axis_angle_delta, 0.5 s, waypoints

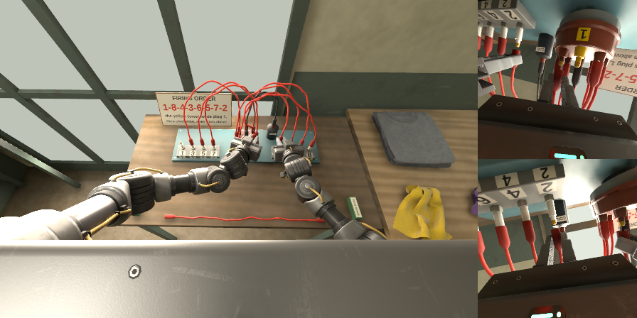R 611 -180 119, 90 10 -43, -11 99 0, 16. L 603 -61 146, 83 -36 -42, 40 92 0, 16. Base. Head 0 60. Camera 117 0 818, 50 0 -87, 0 -100 0

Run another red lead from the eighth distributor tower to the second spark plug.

right position: 0.0 0.0 0.0; rotation: -0.78 0.47 -0.41 0.2; gripper: 0.0
left position: 0.0 0.0 0.0; rotation: 0.86 0.47 0.22 0.5; gripper: 0.0
base: 0.0 0.0 0.0
